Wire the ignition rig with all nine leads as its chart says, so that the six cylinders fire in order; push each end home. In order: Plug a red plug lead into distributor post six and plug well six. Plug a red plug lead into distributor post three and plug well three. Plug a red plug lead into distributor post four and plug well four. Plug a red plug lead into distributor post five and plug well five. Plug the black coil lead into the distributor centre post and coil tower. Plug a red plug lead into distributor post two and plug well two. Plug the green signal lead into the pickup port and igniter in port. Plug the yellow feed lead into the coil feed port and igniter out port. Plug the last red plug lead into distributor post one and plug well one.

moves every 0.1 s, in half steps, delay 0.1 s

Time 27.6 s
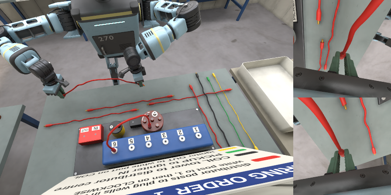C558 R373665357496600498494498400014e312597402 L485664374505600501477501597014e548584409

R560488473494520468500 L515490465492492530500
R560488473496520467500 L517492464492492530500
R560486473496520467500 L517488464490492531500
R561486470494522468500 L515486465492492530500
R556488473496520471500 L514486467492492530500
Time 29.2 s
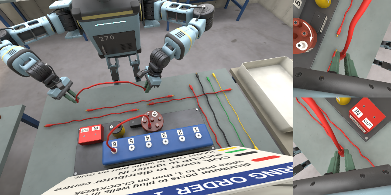C558 R399660346535593487466499406014e319599398 L494659360467593488466500594014e568593418

B513529500
B514532499
B514533499
B514534500
L500500500 B514533500
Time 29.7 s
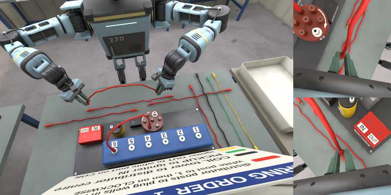C558 R417660341535593487466499406014e338599393 L512659355466593488466500594014e587593414

B514531500
B513528499
B510523499
B507517500
B505511500
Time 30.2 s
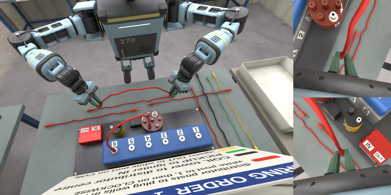C558 R433660337534593487466499406014e353599389 L529659350466593488466500594014e601593410

B503505500
hold
hold
hold
hold
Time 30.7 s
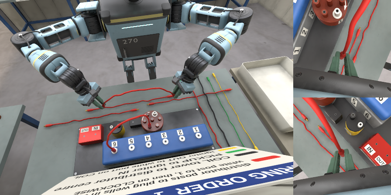C558 R435660336535593487466499406014e354599389 L530659350466593488466500594014e603593409

hold
hold
hold
R541496499496512495500 L499494474495492509500
R584490497491524491500 L501490449490486518500
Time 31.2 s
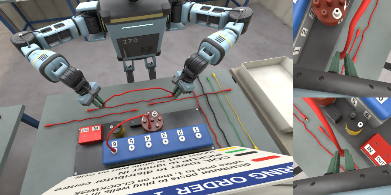C558 R436660336535593486465499406014e355599388 L530659349466593487466500594014e603594409

R601488496491528489500 L504488437489482520500
R600488494491530489500 L502486436488482518500
R598490493491530489500e566486451 L495484436490484516500
R595490492490530487500 L491486436490486516500
R594490489490530487500 L488486433491488515500
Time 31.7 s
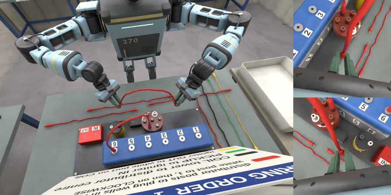C558 R463656334538587468441496420014e371597374 L530655332454584473451502587014e601598407

R595492486490530487500 L483488433493488514500
R591486483490530487500 L477482434492488512500
R588486480490530487500e589502464 L475484435492490510500
R585486479488530488500e593502469 L476482436493492510500e464502468
R584486478488532488500e597506476 L477482438493490510500
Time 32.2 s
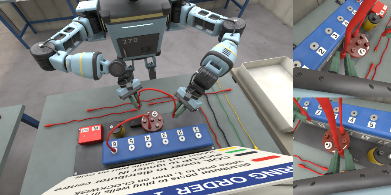C558 R488654329535578449420497440014e395598363 L524651314448576462442501582014e593601398

R585482475490532487500e597506483 L478476437493490510500
R580486477491528489500 L482482445495492509500
R549494487493516494500 L490492467496494506500
R515494495497506497500 L497492488496498502500
hold
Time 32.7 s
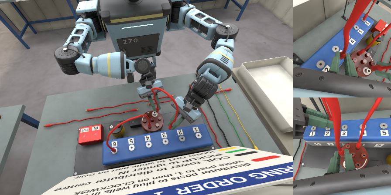C558 R506650324529571435409500459014e414600361 L520647301445571455437500577014e585602393

hold
hold
hold
hold
hold
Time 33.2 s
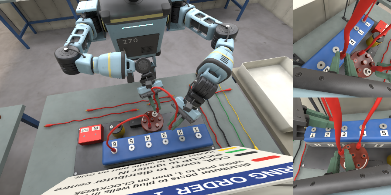C558 R506650324529571435409500460014e414600361 L520647301445571455437500578014e585602393

hold
hold
R494508476 L496510477
R490516454501498502500 L491518456
R496526447 L481526452
R504528454 L476528460
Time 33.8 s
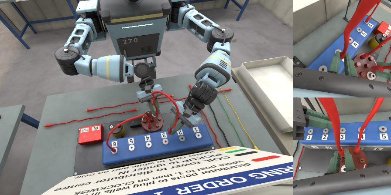C558 R505653316529571436409500459014e413602361 L518650294445571456437500578014e577606389

R507528473 L483530477
R505526487 L492526488
R500516496e504504500 L498516496
hold
R500498500
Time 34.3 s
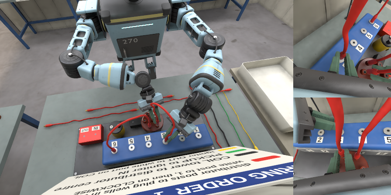C558 R506659312529571436409500459014e415605360 L515656290445571455437500578014e572610386

hold
L500502500
R500500500
L498500501
hold
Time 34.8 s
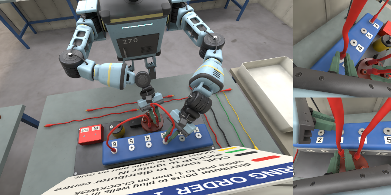C558 R506659312529571436409500459014e415605360 L515656290445571455437500578014e572610386

hold
hold
R500506500 L500506500
R500512500 L500510500
R501516502 L500516500
R502518499 L500518500
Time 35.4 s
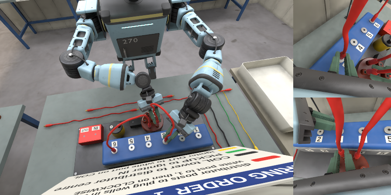C558 R506661312529571436409500459014e415606360 L515658290445571455437500578014e572611386

R502524499501500502500 L500524500502500499500
R500528500503500501500 L500528500503500497500
R501534497504500500500 L499534498
R501536497505500502500 L500538500505500496500
R501534497 L499534498
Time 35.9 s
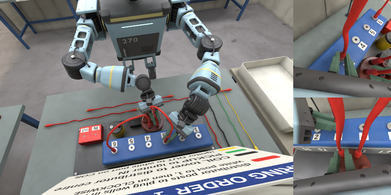C558 R506665312528571436409500459014e416609361 L515662290446571455437501577014e570613386

hold
R501528497
hold
hold
R501514497504498500500 L500516500504500498500
R500502500502498499500 L500504500502500499500
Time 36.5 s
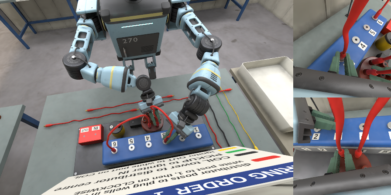C558 R506665312529571435409499459014e416610361 L515662290446571455436501577014e571613386

R500498500 L500498500502502499500
R502498499501500502500e504488500
L500496500500500500500
hold
R500496500
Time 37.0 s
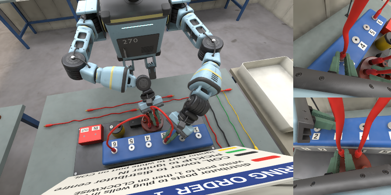C558 R506665312528571436409499459014e416608360 L515662290445571456437500578014e571613386

hold
L500500500500500500500
hold
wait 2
R500498500499500498510 L501500502500500500510
R500498500499500498508 L501500502500500500508
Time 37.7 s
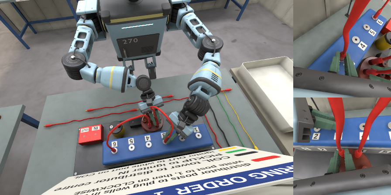C558 R506665312528571436409499459014e416608360 L515662290445571456437500578014e571613386

R500498500
L500506500500500500500
R499504503 L503504501
R487496519501498502500 L516494517501500497500
R472486541502496505500 L533486535502502495500
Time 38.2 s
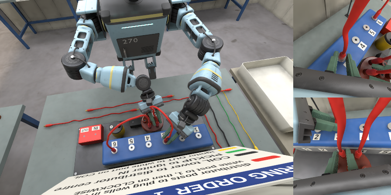C558 R506665313529571436409500459022e414608360 L516661291445571456437500578022e574612387

R463482549505490511500 L537486547505506487500
R456486544507484516500 L530496552509508481500
R449494534512480521500 L523504551513510475500
R445498529515476524500e459464507 L518510551514512472500
R443502525513474525500e458466508 L512510552514512472500
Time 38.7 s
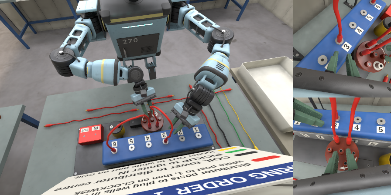C558 R494661324527579445416491446022e403600362 L524660304456582465443504582022e583603391

R440506523513474525500e458474510 L510510552514510472500
R437512520513476525500e461480511 L510510552514510472500
R436508518513476525500 L507506550513512475500
R429516519514476527500 L506516552514510476500
R429514517513476525500 L506512552511510475500
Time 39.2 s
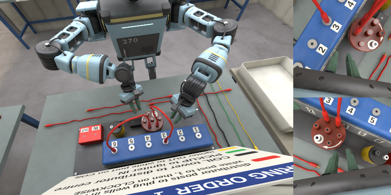C558 R477663330518590461435481426022e392595365 L527663318475595479453508588022e583596392

R426518516513476525500 L504512553511510475500
R423518515513476525500 L502514554512510477500
R421520516513474525500 L502514554510510478500
R421520516513474525500e467492515 L502514554510508478500e488478497
R418520517513476525500 L501514556512508477500
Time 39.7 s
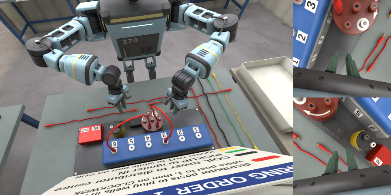C558 R456668335504597476459479411022e381594369 L528666333496599489463508593022e581590392

R416518518513476525500 L501514556512510477500
R413518517513476525500 L501514556510510478500
R412520518513476525500 L502518558510508478500
R411518520511476526500e470496520 L503518560510508478500
R411516520511476526500e468496521 L504518562511508480500
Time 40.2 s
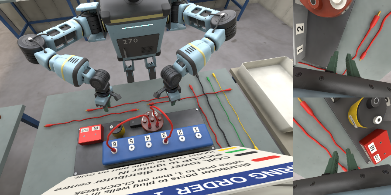C558 R432673340485598487485485402022e371594375 L529671349516599498473506596022e577587391

R409514521513476525500e469498523 L504518562511508480500e479492492
R406516525514476527500 L505520564512508477500
R407510522511476526500 L502514563510510478500
R408518524513476525500e462524528 L503522565511508480500
R439508514509484516500e472522521 L503512540507504486500
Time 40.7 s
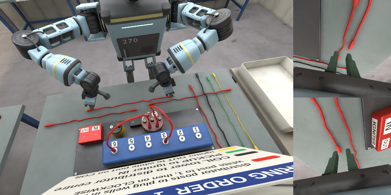C558 R406677347465593493511497401022e361596383 L530676366536593505482501598022e571586388

Re487510510 L502504514
hold
L502502499501500502500
R500502500501500502500
R498500501
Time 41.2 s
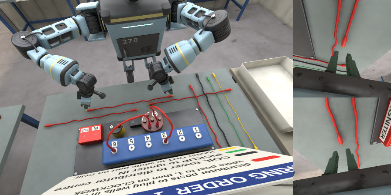C558 R401678348461592494516500401022e359597384 L530677370540591507483500599022e570586388

L498498501
L498498501
hold
hold
R500514500497500512500 L500514500502500486500
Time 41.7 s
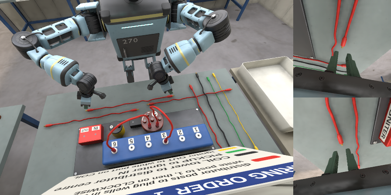C558 R401678348460592494516500401022e359597384 L530676370540591507483500599022e570586388

R500528500493498527500 L500528500505500472500
R499536498493498534500 L500536500505500467500
R499532498495498533500 L502532499506500469500
R501530502493498529500 L501530502504500470500
R501528502494498527500 L499528503504500474500
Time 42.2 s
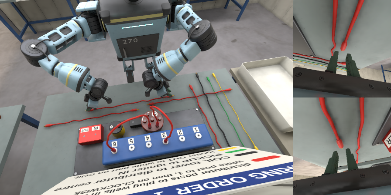C558 R401686348437577488518500402022e373601373 L530685370564576511483500599022e552594382

R500526500497498517500 L498526501503500483500
R500522500499500507500 L501522497501500493500
R500518500 L500520500
R500516500 L501518502
R501512502 L500510500
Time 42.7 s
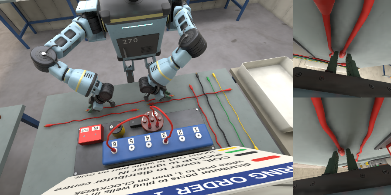C558 R401692348431571487518500402022e379606370 L530691370570571512483500599022e547601381

L499504498500500500500
hold
R500504500500500500479 L499504498500500500478
hold
hold
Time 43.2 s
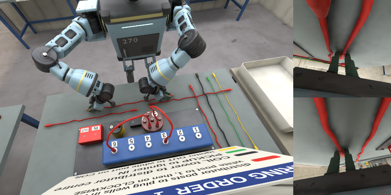C558 R401692349430570487518500402014e379606369 L530691371570570513483499599014e546601381

hold
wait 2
R508474494502500484500 L496472495496500515500
R514444496503500472500 L492442493493500527500
R517432499505502467500e446450535 L491432491492500532500e561430519
R517442499505502467500 L493444494494500531500
